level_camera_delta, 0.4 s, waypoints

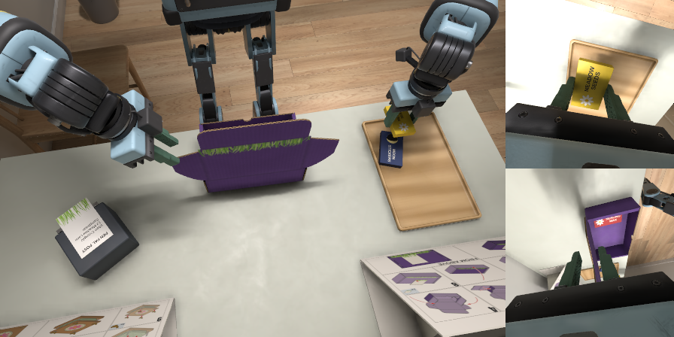R -160 554 296, 42 91 7, -15 -1 99, 30. L 340 687 446, -1 100 0, 99 1 14, 49. Base. Camera 784, -1 91 42, 100 2 0

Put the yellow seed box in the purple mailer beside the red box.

R500500500 L340479484501501501498 B500500500
